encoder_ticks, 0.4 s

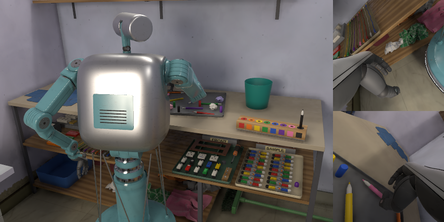R joints 63 13 -29 74 65 -81 -51, 619 -66 809, 10 13 -99, 20 97 15, 11, tips 17 28 106, 17 65 108, 6 43 74. L joints -44 24 -2 104 5 -23 20, 111 323 478, -26 0 -97, -97 0 26, 46, tips 15 -16 124, 21 -77 125, 4 -77 125. Torso joints 185. Base. Camera -1249 -470 1456, 90 19 -38, 19 -98 -4
2760,2193,1722,2886,2791,1130,1469,11,17,28,106,17,65,108,6,43,74,1543,2326,2024,3231,2105,1791,2272,46,15,-16,124,21,-77,125,4,-77,125,185,0,0,2048

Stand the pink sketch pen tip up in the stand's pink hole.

2760,2182,1718,2859,2786,1147,1451,11,17,28,106,17,65,108,6,43,75,1543,2326,2023,3231,2106,1792,2272,46,15,-16,124,21,-78,125,4,-77,125,185,0,0,2048
